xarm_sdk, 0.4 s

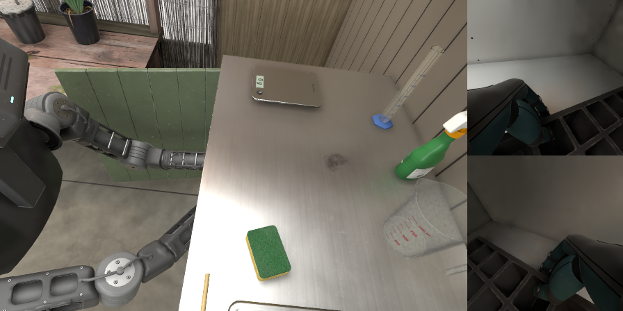R 703 98 554, 59 36 -73, 34 -92 -18, 9, tips 17 31 125, 23 57 126, 4 53 123, -12 51 122. L 703 310 554, 61 -29 -74, -22 -96 20, 8, tips 16 -33 125, 21 -58 125, 4 -55 125, -12 -52 122. Base. Camera 546 -271 1479, 3 59 -80, 99 7 9
right.set_servo_cartesian([703.2, 98.5, 553.8, -166.1, -41.6, 11.2])
right.set_gripper_position(80)
right.move_thumb(17.4, 30.8, 125.0)
right.move_index(22.5, 56.6, 125.7)
right.move_middle(4.0, 53.1, 123.3)
right.move_ring(-12.3, 51.4, 121.7)
left.set_servo_cartesian([702.8, 309.8, 554.2, 165.2, -40.1, -3.4])
left.set_gripper_position(68)
left.move_thumb(16.2, -33.4, 125.1)
left.move_index(21.3, -57.6, 125.0)
left.move_middle(3.7, -54.6, 124.5)
left.move_ring(-12.3, -52.0, 121.5)
base.move(0.0, 0.0, 0.0)

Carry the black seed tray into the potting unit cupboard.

right.set_servo_cartesian([702.8, 98.2, 557.4, -166.2, -41.6, 11.2])
right.set_gripper_position(379)
right.move_thumb(14.9, 16.6, 124.6)
right.move_index(22.0, 74.2, 125.2)
right.move_middle(4.0, 73.9, 125.1)
right.move_ring(-12.6, 77.3, 121.2)
left.set_servo_cartesian([702.3, 309.3, 557.0, 165.2, -40.0, -3.4])
left.set_gripper_position(356)
left.move_thumb(14.9, -19.0, 124.0)
left.move_index(21.4, -74.0, 125.0)
left.move_middle(3.7, -73.6, 124.5)
left.move_ring(-12.2, -72.8, 121.6)
base.move(-0.2, 0.0, 0.0)
